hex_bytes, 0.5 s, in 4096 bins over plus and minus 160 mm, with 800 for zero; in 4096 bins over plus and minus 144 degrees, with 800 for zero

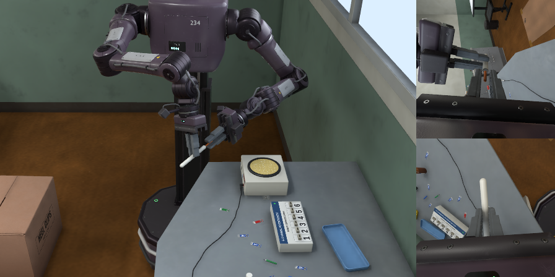R -32 840 1290, 13 94 -32, -61 33 72, 10. L 19 831 1338, -68 24 -69, 25 96 10, 14. Base. Camera 1056, 1 52 85, 100 -2 0

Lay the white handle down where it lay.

800800800800800800FFF7FD80581C7FC800B51E06800800800
